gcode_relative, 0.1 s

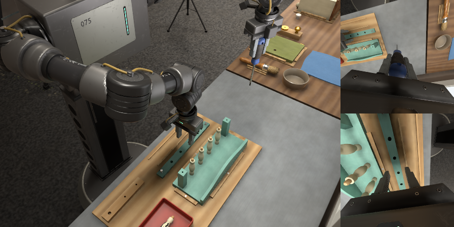R 421 57 76, -1 0 -100, -99 -12 1, 42. L 473 350 321, 0 1 -100, 30 95 1, 32. Base. Camera 860 -433 925, -49 47 -74, 71 71 -2

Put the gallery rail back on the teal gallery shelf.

T1 G91 G1 X0.0 Y0.3 Z-1.6
T2 G91 G1 X0.0 Y0.0 Z0.0 A0.0 B0.0 C0.0 S0.0
